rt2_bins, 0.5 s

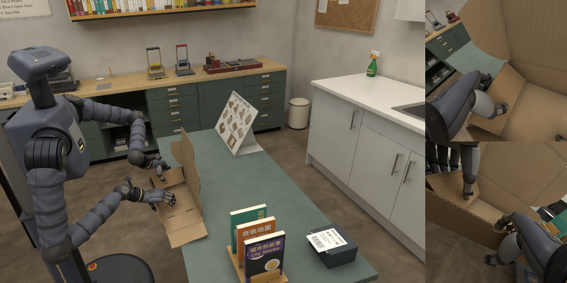R 397 -49 805, 31 13 -94, 95 0 31, 75, tips 15 2 124, 21 91 126, 5 92 124, -12 84 121, -28 88 109. L 433 91 853, 26 -14 -95, -55 -84 -3, 43, tips 23 -21 125, 21 -84 126, 4 -74 125, -13 -74 122, -27 -76 109. Base. Camera 391 -1094 1664, 21 86 -47, 96 -27 -6

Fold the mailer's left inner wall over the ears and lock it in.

0 128 128 128 128 128 128 58 128 128 128 128 128 128 128 128 128 128 128 128 128 128 128 124 131 127 136 139 117 183 128 128 128 128 128 128 128 128 128 128 128 128 128 128 128 128 128 128
